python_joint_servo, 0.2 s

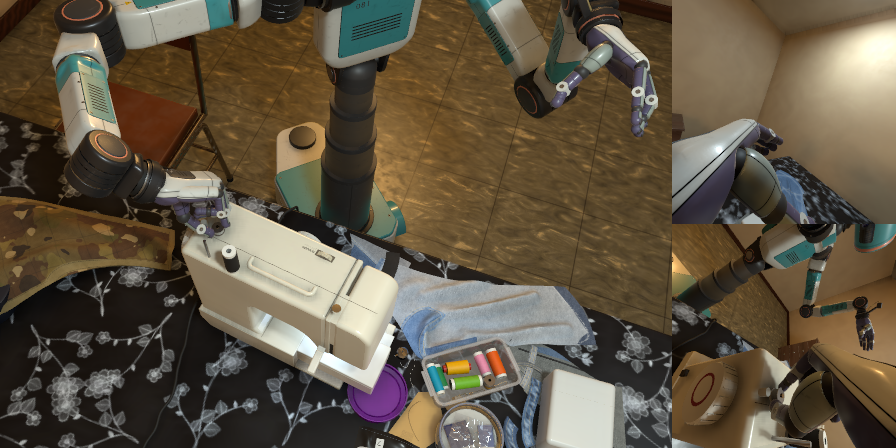R joints 74 94 -64 91 137 -83 -114, 409 -460 310, 45 14 -88, -21 98 5, 0, tips 16 34 121, 16 63 122, 7 32 74, -8 28 67, -17 30 58. L joints 57 13 -10 123 27 -88 73, 575 81 524, 51 -76 -41, -86 -42 -29, 93, tips 15 10 122, 21 -103 119, 4 -105 123, -13 -106 119, -28 -101 98. Torso joints 394. Camera 946 -518 1158, -47 24 -85, 41 91 3
right.servo_j([1.296, 1.646, -1.115, 1.586, 2.398, -1.455, -1.995])
right.gripper.move(0.000)
right.move_thumb(0.016, 0.034, 0.121)
right.move_index(0.016, 0.063, 0.122)
right.move_middle(0.007, 0.032, 0.074)
right.move_ring(-0.008, 0.028, 0.067)
right.move_little(-0.017, 0.030, 0.058)
left.servo_j([0.999, 0.232, -0.167, 2.140, 0.476, -1.533, 1.277])
left.gripper.move(0.093)
left.move_thumb(0.015, 0.010, 0.122)
left.move_index(0.021, -0.103, 0.119)
left.move_middle(0.004, -0.105, 0.123)
left.move_ring(-0.013, -0.106, 0.119)
left.move_little(-0.028, -0.101, 0.098)
torso.move(0.394)

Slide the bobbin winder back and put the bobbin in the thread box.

right.servo_j([1.297, 1.645, -1.113, 1.587, 2.397, -1.453, -1.991])
right.move_thumb(0.018, 0.052, 0.113)
right.move_index(0.018, 0.046, 0.117)
right.move_middle(0.007, 0.032, 0.071)
right.move_ring(-0.008, 0.028, 0.065)
right.move_little(-0.017, 0.031, 0.057)
left.servo_j([0.999, 0.232, -0.166, 2.140, 0.477, -1.533, 1.276])
